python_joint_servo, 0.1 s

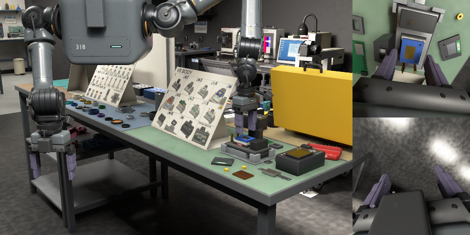R joints 25 -9 -30 83 15 -110 17, 511 -10 957, 0 0 -100, 0 -100 0, 94. L joints 23 126 -88 133 -25 -6 -40, 88 529 980, 0 1 -100, 73 -69 -1, 56. Torso joints 681. Base. Camera 1501 492 1393, -96 -15 -26, -15 99 -2
right.servo_j([0.437, -0.156, -0.523, 1.455, 0.264, -1.921, 0.288])
right.gripper.move(0.094)
left.servo_j([0.403, 2.204, -1.542, 2.323, -0.432, -0.108, -0.691])
left.gripper.move(0.056)
torso.move(0.681)
base.move(0.000, 0.000, 0.000)

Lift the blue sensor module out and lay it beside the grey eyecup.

left.servo_j([0.400, 2.163, -1.560, 2.301, -0.415, -0.131, -0.696])
